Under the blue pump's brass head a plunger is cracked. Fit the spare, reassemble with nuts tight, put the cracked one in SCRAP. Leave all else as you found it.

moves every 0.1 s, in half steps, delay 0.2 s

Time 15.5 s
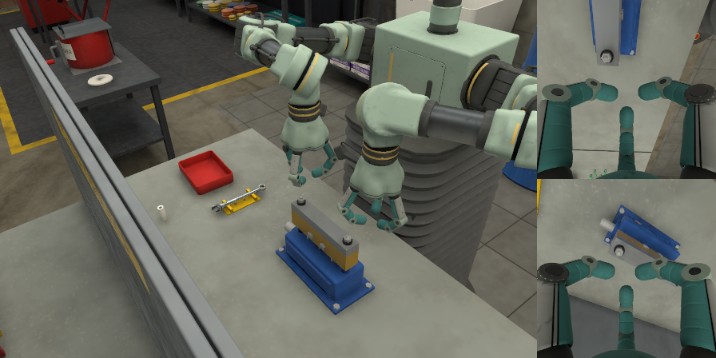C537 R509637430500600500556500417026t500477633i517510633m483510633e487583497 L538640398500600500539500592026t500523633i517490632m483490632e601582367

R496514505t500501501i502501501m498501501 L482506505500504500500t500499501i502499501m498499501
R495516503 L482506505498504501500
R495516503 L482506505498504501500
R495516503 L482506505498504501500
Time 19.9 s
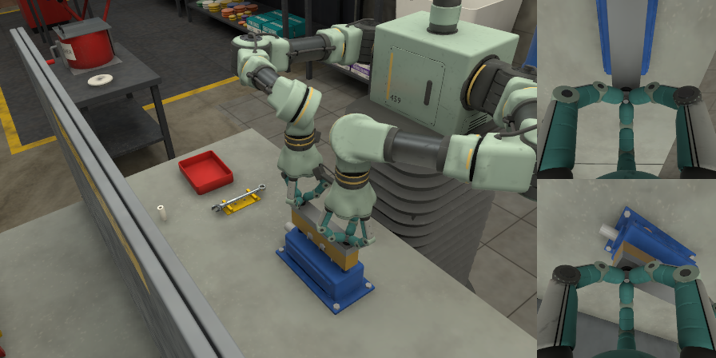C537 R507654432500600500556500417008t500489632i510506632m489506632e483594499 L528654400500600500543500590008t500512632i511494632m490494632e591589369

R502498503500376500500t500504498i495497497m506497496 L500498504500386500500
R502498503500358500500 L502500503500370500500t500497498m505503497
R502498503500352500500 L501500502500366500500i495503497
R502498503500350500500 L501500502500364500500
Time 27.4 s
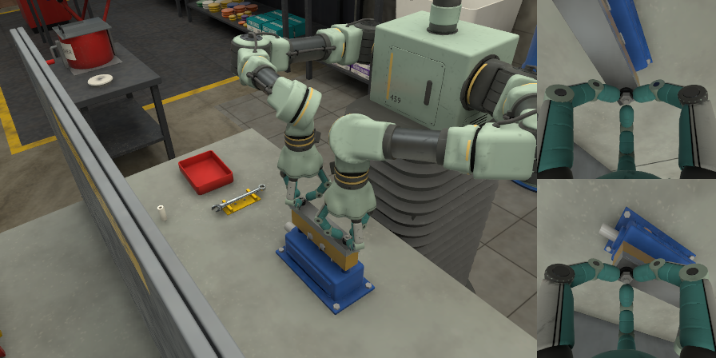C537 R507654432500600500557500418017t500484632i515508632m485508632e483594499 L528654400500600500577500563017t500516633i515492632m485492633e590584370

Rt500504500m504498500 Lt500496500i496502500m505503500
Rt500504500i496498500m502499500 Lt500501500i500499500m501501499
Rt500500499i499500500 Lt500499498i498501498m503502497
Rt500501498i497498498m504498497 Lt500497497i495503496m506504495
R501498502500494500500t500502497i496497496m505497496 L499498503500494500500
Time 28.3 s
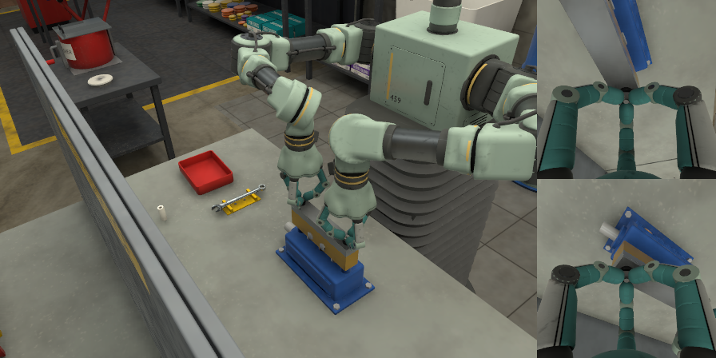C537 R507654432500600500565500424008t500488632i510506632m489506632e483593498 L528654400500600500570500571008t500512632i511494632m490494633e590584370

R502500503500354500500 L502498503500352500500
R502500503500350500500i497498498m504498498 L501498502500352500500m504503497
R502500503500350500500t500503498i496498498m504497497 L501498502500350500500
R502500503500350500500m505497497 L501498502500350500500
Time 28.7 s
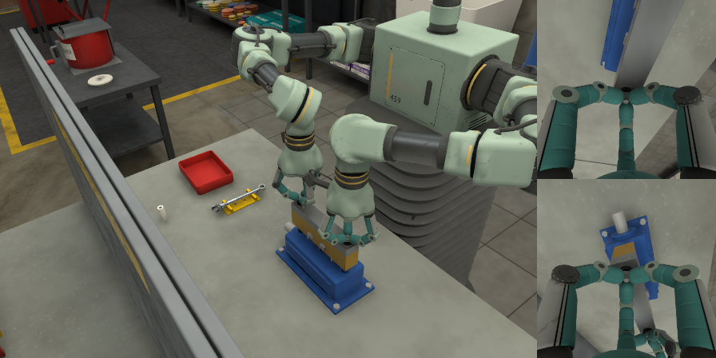C537 R507654432500600500599500487008t500488632i510506632m489506632e484589499 L528654400500600500504500600008t500512632i511494632m490494632e591587369

R502500503500350500500 L501498502499350498500
R502500503500350500500 L502500503499350498500
R502500503500350500500 L502500503500350500500
R502500503500350500500 L502500503500350500500
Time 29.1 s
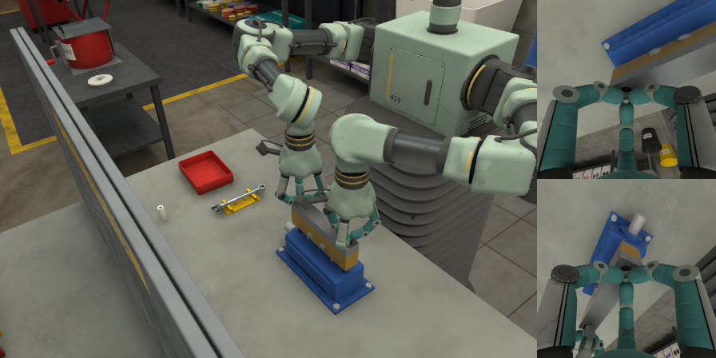C537 R507654432500600500578500562008t500488632i510505632m489506632e485586499 L528654400500600500431500572008t500512632i511494632m490494632e591590368

R502500503500350500500 L501500502500350500500
R502500503500350500500 L501500502500350500500
R502500503502348499500 L501500502500350500500
R502500503502348499500 L501500502500350500500
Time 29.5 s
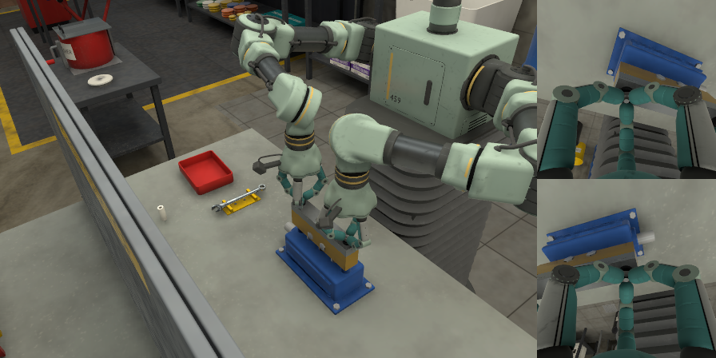C537 R507654432500600500509500600008t500488632i510505632m489506632e486583499 L528654400500600500400500501008t500512632i511494632m490494632e590594368

R502500503500350500500 L502500503500348500500
R502500503500350500500 L502500503500348500500e493538500
R502500503500350500500 L502500503500350500500
R502500503500350500500 L502500503502350499500
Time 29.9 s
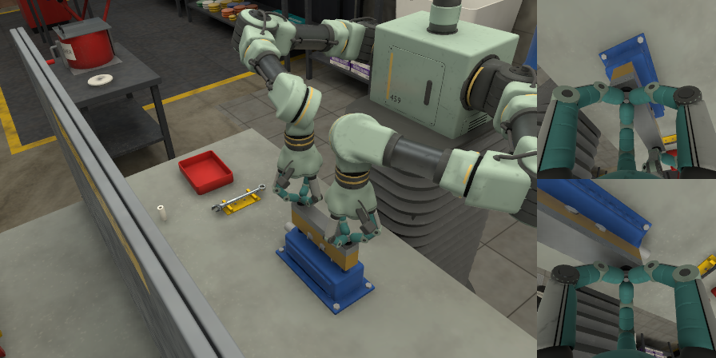C537 R507653432500600500434500576008t500488632i510505632m490506632e487581498 L528654400499600500431500428008t500512632i511494632m490494632e590598367

R502500503500350500500 L501500502502350499500
R502500503500350500500 L501500502502350499500
R502500503500350500500 L502500503500350500500
R500500504500350500500 L502500503500350500500i496501498m504502499
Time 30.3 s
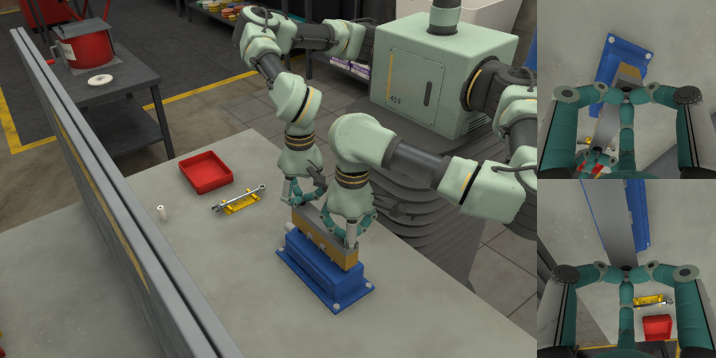C537 R507653432500600500400500505008t500488632i510505632m490506632e487579498 L528654400499600500504500400008t500512632i511494632m490494632e590604367

R500500504500350500500 L502500503500350500500
R500500504500356500500 L502500503502358499500
R500500504500394500500 L502500503502394499500
R500502504501438502500
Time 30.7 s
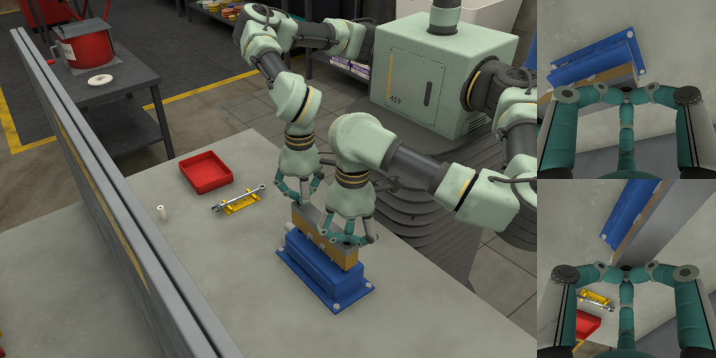C537 R507653432500600499427500432008t500488632i510505632m490506632e488578498 L528653400499600500575500433008t500512632i510494632m490494633e589609367

hold
hold
L502502503499498498500
Lm504502497
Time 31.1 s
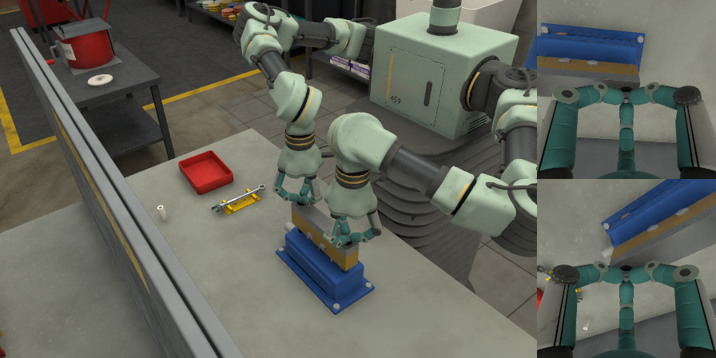C537 R507653432500600500456499410008t500488632i510505632m490506632e488577498 L528653400499600500593501464008t500512632i510494632m490494633e588612368

Lt500498499
Rt500502499i497498498m503497498 Li497501498m503502498
Rt500501499i499499499m501499499 Lt500499500i499501500m501501500
Rt500499500i501500500m499500500 Lt500501500i501500500m499500500
Rt500498500i502501500m498501500 Lt500503500i502499500m498499500
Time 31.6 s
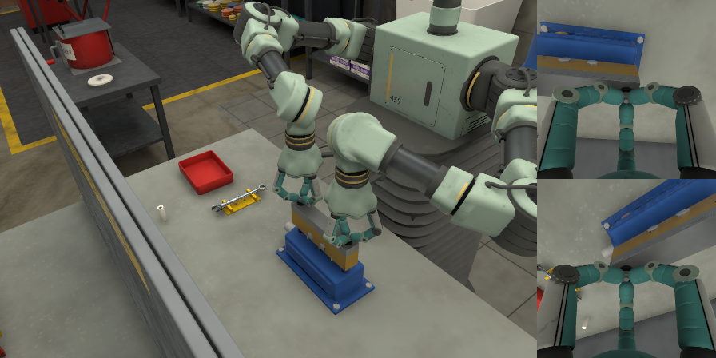C537 R507653432499600500457499410008t500488632i510506631m490506632e488577498 L528653400500600500594500465008t500511632i510493632m489494633e588612368

R500500504t500496500i503502500m497502500 Lt500504500i503498500m497498500
Rt500496500i504502500m496502500 L499500503t500505500i504498500m496498500
Lt500503500e497510502
Ri502501501
R502496503499508498500t500499501i501501501m499501501 L502496503500508500500t500501501i501499501
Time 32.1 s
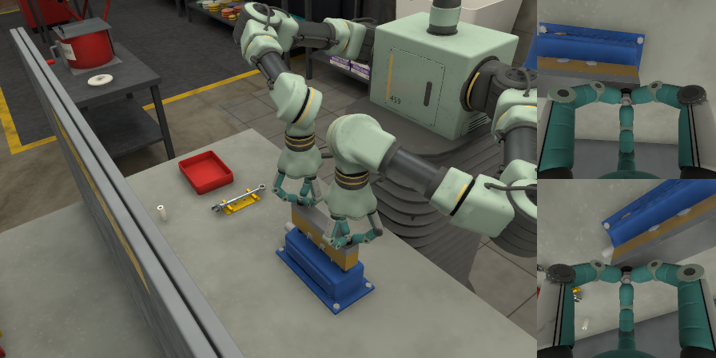C537 R507654432499600500457500410015t500484631i514507631m486508632e488577498 L528654400500600500594500465016t500516632i513492632m486492632e588612368

R502498503499544498500t500499501i501501501 L502496503500544500500t500501501i501500501
R501498502500588500500t500499501 L501496502498588501500
R501498502500624500500m499500500 L499496503498624501500
R501498502500640500500 L499498503500640500500
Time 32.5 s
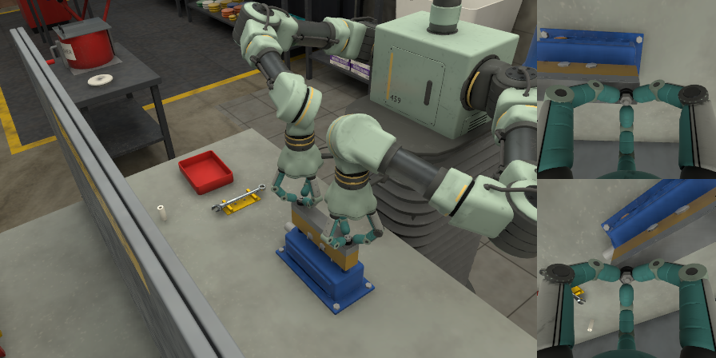C537 R507654432500600500447500415018t500483632i515508632m485509633e488577498 L528654400500600500589500455019t500517632i515491632m485491632e588613368

R502498503500646500500 L500498504500646500500
R500498504500648500500 L502498503500648500500
R500498504500650500500 L502496503500650500500
R499498503498650501500 L502496503500650500500
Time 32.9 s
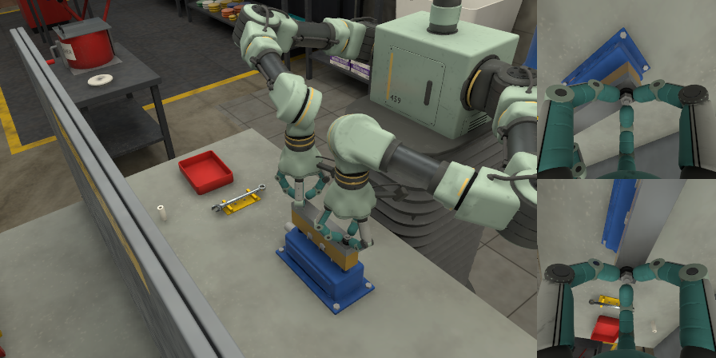C537 R507654432500600500404500472019t500483633i515508632m484509632e488578498 L528654400500600500536500407019t500517633i515491633m485491632e589608367

R502496503498650501500e493520500 L501496502500650500500
R502496503498650501500 L501498502500650500500
R502498503500650500500 L501498502500650500500
R502498503500650500500 L502498503500650500500
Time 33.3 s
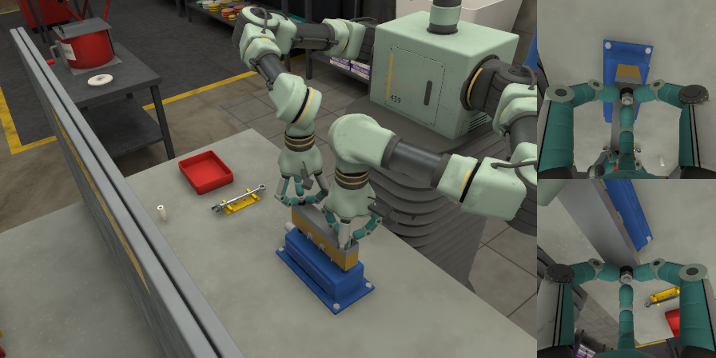C537 R507654432500600500413500550019t500483633i515508632m484509632e487579498 L528654400500600500458500409019t500517633i515491633m485491632e589602367

R499498503500650500500 L502496503500650500500
R499498503500650500500 L500496504500650500500
R501498502500650500500 L499496503500650500500
R501498502498650501500 L499496503501650502500
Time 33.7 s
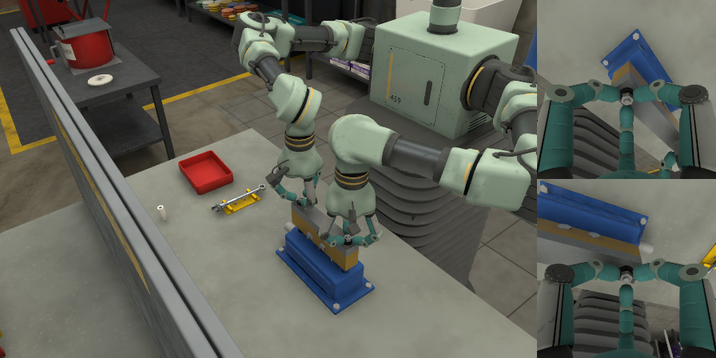C537 R507654432500600500476500597019t500483633i515508632m484509632e486582498 L528654400500600500405500468019t500517633i515491633m485491632e590597367

R502498503500650500500 L501496502501650502500
R502498503500650500500 L502498503500650500500
R502496503500650500500 L502498503498650501500
R500498504500652500500 L500498504498650501500
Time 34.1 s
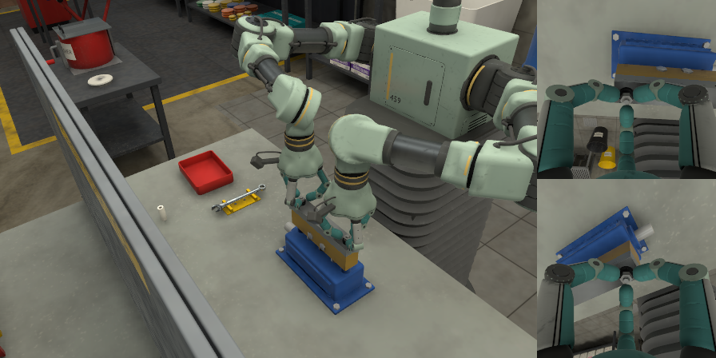C537 R507654432500600500553500585019t500483633i515508632m484509632e485584499 L528654400500600500411500546019t500517633i515491633m485491632e590593368

R500498504500652500500 L501496502500650500500
R502498503500650500500 L501496502500650500500
R501498502500650500500 L499496503500650500500
R501496502500650500500 L502498503500650500500
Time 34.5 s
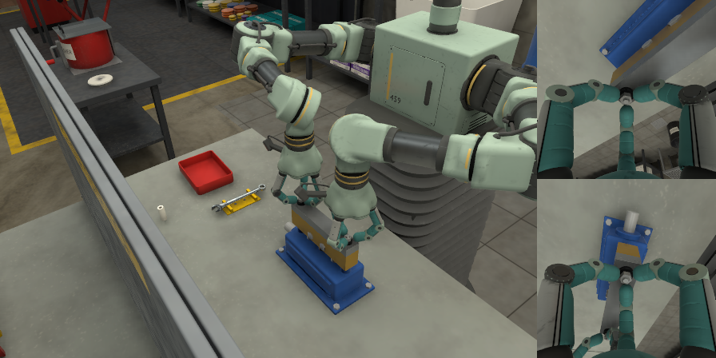C537 R507654432500600500598500520019t500483633i515508632m484509632e484587499 L528654400500600500472500596019t500517633i515491633m485491632e590589369

R499498503500650500500 L500498504500650500500
R500496504500642500500 L502498503500642500500
R500498504500606500500 L500498504500606500500
L501496502
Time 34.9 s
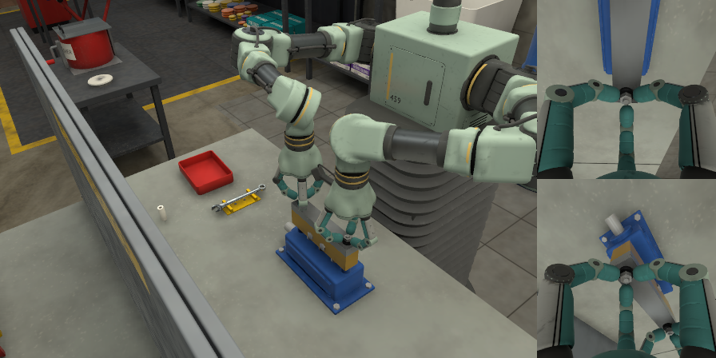C537 R507654432500600500582500443019t500483633i515508632m484509632e484590499 L528654400500600500550500587019t500517633i515491633m485491632e590585370

hold
hold
hold
hold
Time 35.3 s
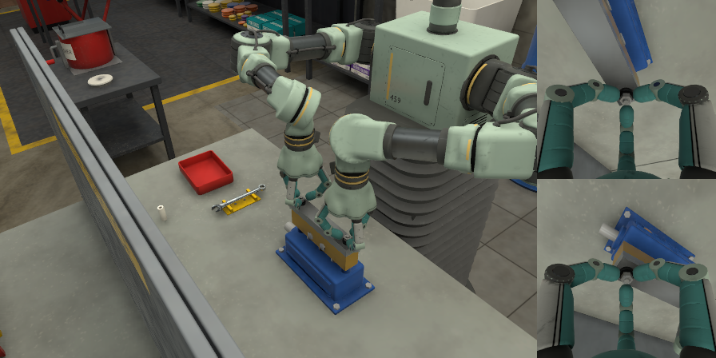C537 R507654432500600500557500418019t500483633i515508632m484509632e483592499 L528654400500600500577500564019t500517633i515491633m485491632e591584370

Rt500504500i497498500m504498500 Lt500496500i496502500m504502500
Rt500505500i496498500 Lt500495500
Rt500505500m504498500 Lt500495500i496502500m504502500
Rt500504500i496498500m505498500 Lt500496500i495503500m504502500
Rt500504500i496498500m501500500 Lt500501500i499500500m504502500
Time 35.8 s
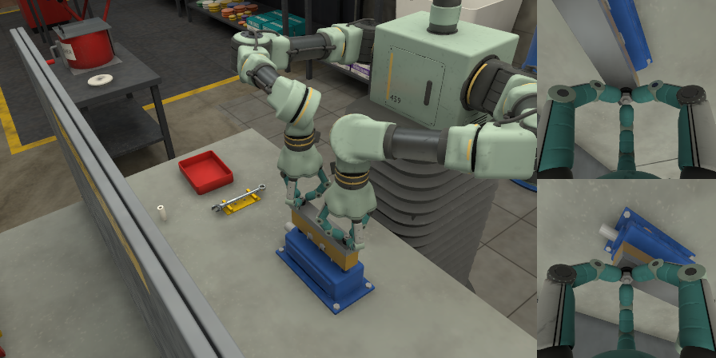C537 R507654432500600500557500418014t500485633i514507632m486507633e483592499 L528654400500600500577500563014t500515633i513492633m487493633e591584370

Rt500499500i498499500 Lt500500499i499501499m501501499
Rt500501498i498499498m503498497 Lt500498498i496502497m503502497
Rt500502498i497498497m505497497 Li496503497
R501498502500494500500t500503498 L500498504500494500500
R501498502500456500500 L500498504500456500500i496502497
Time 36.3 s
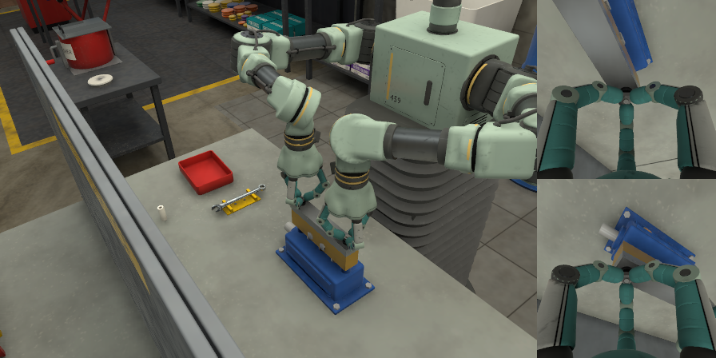C537 R507654432500600500557500418009t500488632i511506633m488507633e483592499 L528654400500600500577500564009t500513632i512493633m489494632e591584370

R502498503500412500500 L500498504500412500500
R502498503498376501500 L502498503500376500500
R502498503498360501500 L502498503500360500500m503502498
R502498503500354500500i496498498 L502496503500354500500t500498499m504502498
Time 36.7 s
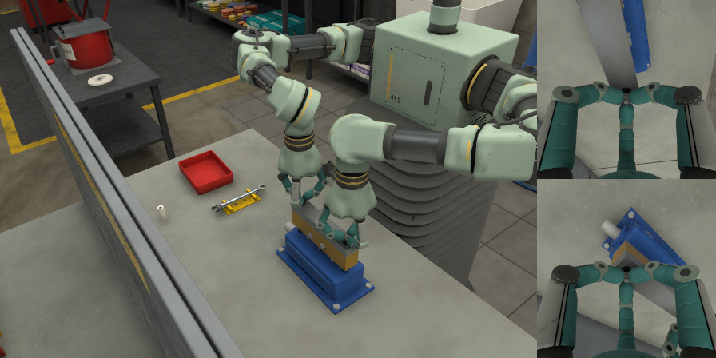C537 R507654432500600500576500435008t500488632i511506632m489506632e484591499 L528654400500600500558500581009t500512632i511494632m489494632e590584370

R502498503500352500500t500503498m505498497 L502498503500350500500t500497498i495502497m504503497
R502498503500350500500t500504498 L501498502500350500500m505503497
R502498503500350500500 L502498503500350500500
R502498503500350500500 L501498502500350500500
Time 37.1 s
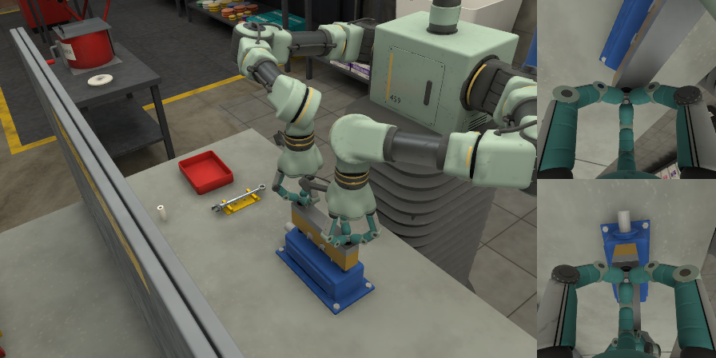C537 R507654432500600500600500507008t500488632i510506632m489506632e484587499 L528654400500600500484500599008t500512632i511494632m490494632e591587369

R502498503500350500500i496498497 L501498502500350500500
R502500503500350500500 L501498502499350498500
R502500503500348500500 L501498502499350498500
R502500503500348500500 L502498503500350500500
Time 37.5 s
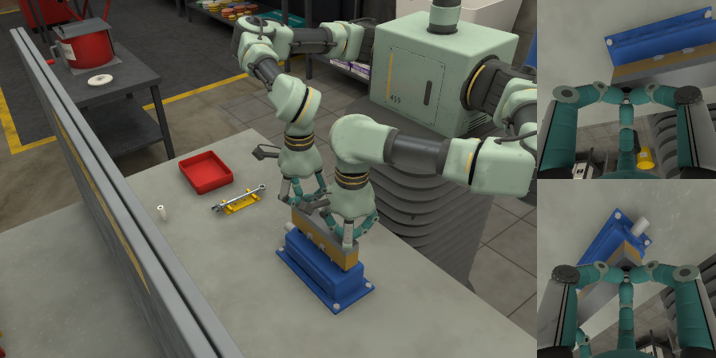C537 R507654432500600500564500577008t500488632i510505632m489506632e485584499 L528654400500600500418500557008t500512632i511494632m490494632e591591368

R502500503500350500500 L502498503500350500500
R502500503500350500500 L502498503500350500500
R502498503500350500500 L502498503500348500500e490540499
R502500503500350500500e502498499 L501498502500348500500
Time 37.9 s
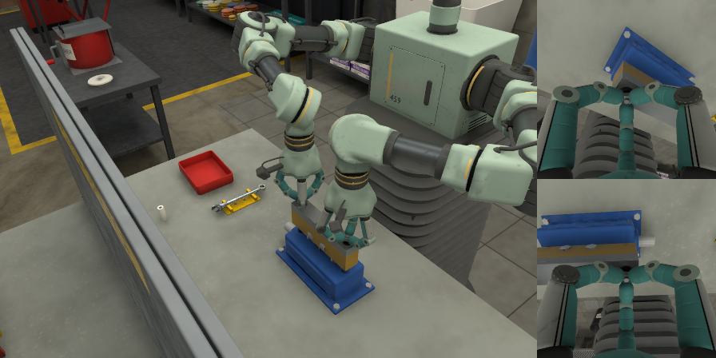C537 R507654432500600500489500599008t500488632i511506632m489506632e486582498 L528654400500600500402500481008t500512632i511494632m490494632e590595368

R500500504500350500500 L501498502500350500500
R500500504500350500500 L501498502500350500500
R500500504500350500500 L502498503500350500500
R500500504500350500500 L502498503500350500500
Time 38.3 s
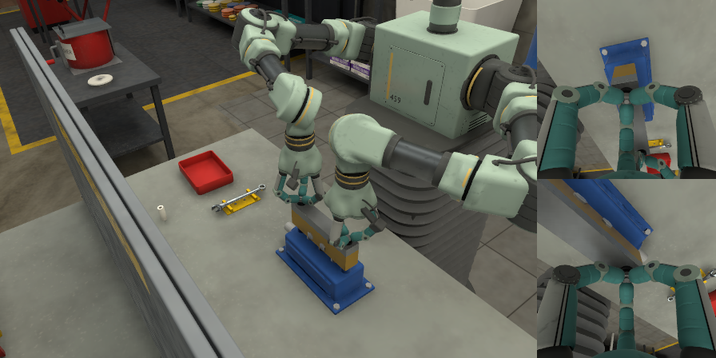C537 R507654432500600500421500561008t500488632i511506632m489506632e487580498 L528654400499600500446500416008t500512632i511494632m489494632e590600367

R500500504500350500500 L502498503500350500500
R500500504500350500500 L502498503502350499500
R500500504500350500500 L502498503502350499500
R500500504500350500500 L502498503500350500500
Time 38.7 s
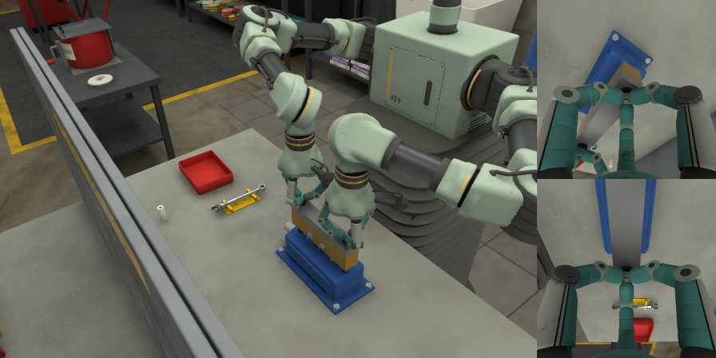C537 R507654432500600500401500485008t500488632i511506632m489506632e488579498 L528654400499600500524500403008t500512631i511494632m489494632e589606367

R500500504500356500500 L502498503500358500500
R500500504500394500500 L502498503500394500500
R500500504500438500500i496497498m504496498 L501498502500438500500
hold
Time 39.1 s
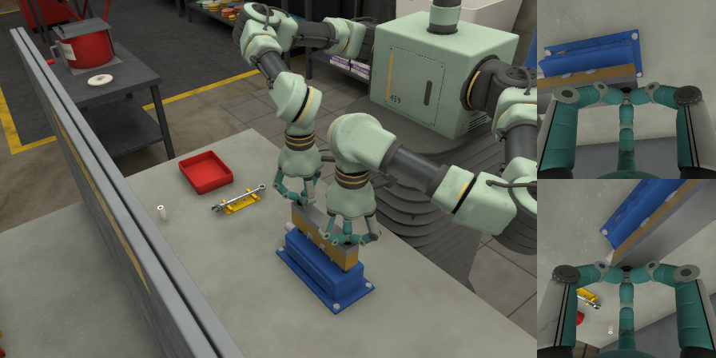C537 R507653432500600500441500419008t500489632i511506632m489506632e488577498 L528654400500600500586500448008t500512631i510494632m489494632e588611368

hold
hold
hold
Rt500502499i497497498m503497498 Lt500498499i496501498m503503498
